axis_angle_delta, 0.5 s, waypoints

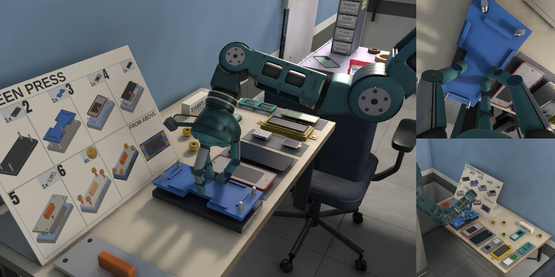R 544 55 895, 0 0 -100, -21 -98 0, 32, tips 0 -49 154, 10 6 153, -10 6 153. Base. Camera 332 745 1392, 27 -83 -49, -94 -33 3

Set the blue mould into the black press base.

position: 0.0 0.0 -1.5; rotation: 0.84 -0.52 -0.15 0.1; gripper: 1.8; thumb: 0.0 2.6 -0.5; index: -1.2 -0.7 -0.7; middle: 1.2 -0.7 -0.7
base: 0.0 0.0 0.0
